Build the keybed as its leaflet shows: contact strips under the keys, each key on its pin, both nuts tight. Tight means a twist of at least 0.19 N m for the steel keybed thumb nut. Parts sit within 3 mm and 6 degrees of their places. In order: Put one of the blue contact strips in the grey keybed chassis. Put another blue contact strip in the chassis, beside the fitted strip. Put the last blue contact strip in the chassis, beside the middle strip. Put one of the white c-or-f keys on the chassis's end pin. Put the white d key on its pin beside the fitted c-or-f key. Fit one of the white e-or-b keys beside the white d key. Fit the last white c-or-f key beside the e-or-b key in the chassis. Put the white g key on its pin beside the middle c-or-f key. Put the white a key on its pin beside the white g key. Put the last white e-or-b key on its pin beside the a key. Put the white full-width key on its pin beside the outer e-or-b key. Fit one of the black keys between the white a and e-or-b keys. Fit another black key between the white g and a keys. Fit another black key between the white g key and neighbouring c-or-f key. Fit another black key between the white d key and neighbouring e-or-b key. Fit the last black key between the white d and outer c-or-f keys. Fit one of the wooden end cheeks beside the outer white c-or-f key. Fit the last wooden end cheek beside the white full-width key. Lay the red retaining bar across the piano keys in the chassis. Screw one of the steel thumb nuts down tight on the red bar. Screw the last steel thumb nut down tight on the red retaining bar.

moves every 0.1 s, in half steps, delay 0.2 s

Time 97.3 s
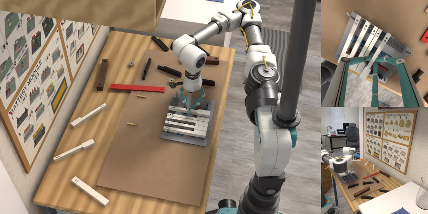C549 R529860553499600497522503598008t500486699i505506697m495506697e589789621

R502508498t500508498i495495498m505495498
Rt500503499i498498499m502498499
Rt500499500i501500500m499500500
Rt500499500i501501500m499501500
Rt500499500i502501500m498501500
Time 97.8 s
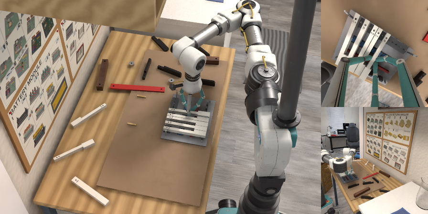C549 R530862553499600497522503598009t500485699i505507698m494506697e589790621

Rt500498500i502501500m498501500
Rt500497500i503501500m497501500
Ri504502500m496502500
Rt500499500i506502501m494502501
Ri505501501
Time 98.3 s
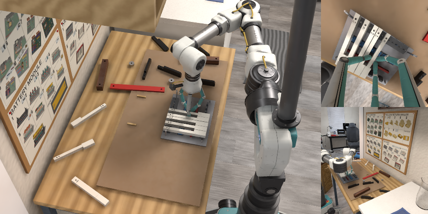C549 R530862553499600497522503598016t500481700i509508698m491508697e589790621

Rm497500501
hold
hold
R496476496500498500500
R486456491500496500500t500499500i502501501m498501501
R455448482500490500500i503501501m497501501
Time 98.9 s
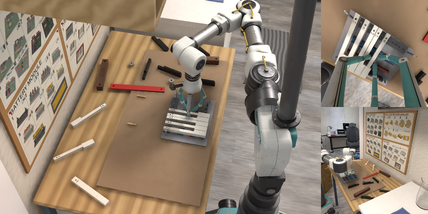C549 R529861553499600497522503598023t500481700i514510699m486509699e589789621

R424456470502484500500
R396472463502478500500i502500500e379476486
R382484456502476502500e373472476
R376494456502474502500
R376498454502474502500
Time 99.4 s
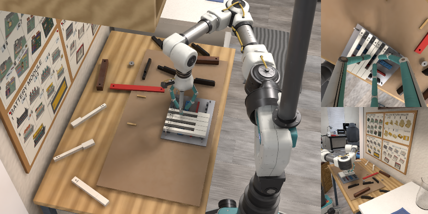C549 R513854547500600498510502599028t500480700i517510699m483510700e568785618

R376498454500474502500
R376498454500474502500
R376496454500472502500e399490447
R376498456502472502500e403486441
R376498456502472502500
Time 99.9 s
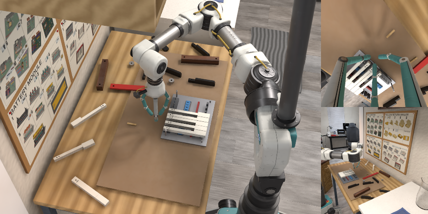C549 R486854538500600498490502600028t500480700i517510699m483510700e542782607

R376496456502474502500
R376498454500474502500
R374498454500474504500
R376498454500474504500
R378498456502474504500
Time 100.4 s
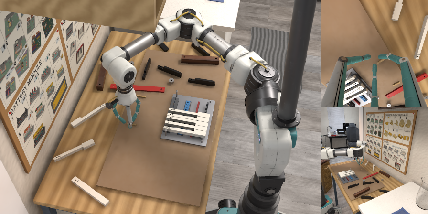C549 R461854529501600499472501596028t500480700i517510699m483510700e521781591

R376496456502474502500
R376496456502474502500
R376496454500476502500
R378500456500480504500
R384510458
